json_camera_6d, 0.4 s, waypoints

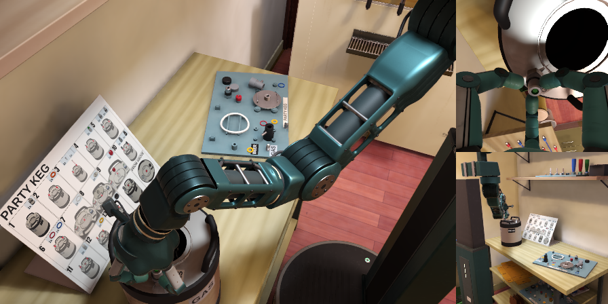R -126 216 689, -1 68 73, 95 -22 21, 25, tips 0 -21 136, 18 10 136, -18 10 136. Base. Camera 1705, 0 -68 -73
{"arm": {"position": [-0.126, 0.216, 0.689], "rotation": [-0.307, -0.701, 0.644, 0.952, -0.222, 0.212], "gripper": 0.025, "thumb": [0.000, -0.021, 0.136], "index": [0.018, 0.010, 0.136], "middle": [-0.018, 0.010, 0.136]}, "base": [0.000, 0.000, 0.000]}

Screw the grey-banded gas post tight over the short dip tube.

{"arm": {"position": [-0.125, 0.216, 0.689], "rotation": [-0.293, -0.706, 0.645, 0.956, -0.213, 0.202], "gripper": 0.016, "thumb": [0.000, -0.016, 0.136], "index": [0.014, 0.008, 0.136], "middle": [-0.014, 0.008, 0.136]}, "base": [0.000, 0.000, 0.000]}
